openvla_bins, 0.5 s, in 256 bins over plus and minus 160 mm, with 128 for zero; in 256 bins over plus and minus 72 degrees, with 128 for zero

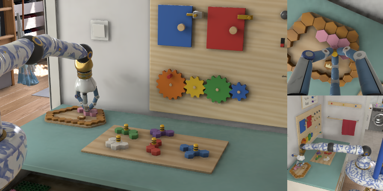R -236 49 1900, 0 86 52, 85 27 -45, 10, tips 0 -14 145, 11 7 145, -11 6 146. Base. Camera 641, 0 -96 -29

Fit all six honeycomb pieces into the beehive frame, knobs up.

128 125 127 128 128 128 36 128 117 132 140 135 133 115 136 133 128 128 128
